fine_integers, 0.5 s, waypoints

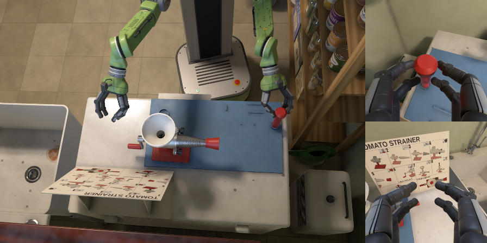R 575 -483 267, 71 -41 -58, -50 -87 0, 34, tips 19 -25 146, 18 25 147, -18 25 146, -18 -25 147. L 644 140 142, 82 6 -57, 7 -100 0, 39, tips 19 27 147, 18 -28 147, -18 -18 145, -18 18 144. Base. Camera 1088 -184 1424, -35 -3 -94, 17 98 -10
57484,-48288,26742,25050,-6690,12987,3402,1882,-2487,14625,1842,2516,14693,-1842,2503,14640,-1842,-2506,14654,64388,14037,14246,-27564,-1038,-14321,3881,1866,2650,14698,1842,-2831,14711,-1842,-1831,14479,-1842,1802,14444,0,0,0

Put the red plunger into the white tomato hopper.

57469,-48297,26749,25049,-6691,12990,3346,1882,-2495,14623,1842,2547,14684,-1842,2559,14640,-1842,-2517,14648,64404,14073,16385,-27561,-1035,-14322,2361,1866,1744,14491,1842,-1446,14318,-1842,-1594,14438,-1842,1476,14387,-2,1,0
